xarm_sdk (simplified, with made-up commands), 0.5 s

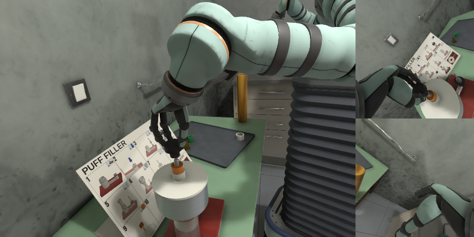R 377 -222 398, 0 0 -100, 100 0 0, 81, tips 13 -10 103, 18 89 104, 3 90 105. L 198 729 302, 0 0 -100, -100 -4 0, 26, tips 14 -20 104, 22 -57 105, 5 -60 105. Base. Camera -59 957 489, 66 -65 -38, -73 -67 -13
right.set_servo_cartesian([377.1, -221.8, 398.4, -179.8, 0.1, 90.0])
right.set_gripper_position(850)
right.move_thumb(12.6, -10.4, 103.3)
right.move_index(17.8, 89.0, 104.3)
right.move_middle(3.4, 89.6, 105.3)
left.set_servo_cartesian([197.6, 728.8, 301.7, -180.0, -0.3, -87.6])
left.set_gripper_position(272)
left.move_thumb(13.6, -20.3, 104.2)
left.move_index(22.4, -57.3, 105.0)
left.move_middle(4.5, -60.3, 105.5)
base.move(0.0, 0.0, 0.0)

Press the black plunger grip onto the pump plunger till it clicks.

right.set_servo_cartesian([377.0, -221.7, 398.4, -179.8, 0.1, 90.0])
right.move_thumb(12.6, -10.3, 103.3)
left.set_servo_cartesian([196.5, 727.2, 290.5, -180.0, 1.1, -87.6])
left.set_gripper_position(114)
left.move_thumb(18.5, -59.1, 85.1)
left.move_index(16.4, -31.3, 93.0)
left.move_middle(3.8, -44.8, 99.6)
base.move(0.1, 0.0, 0.0)
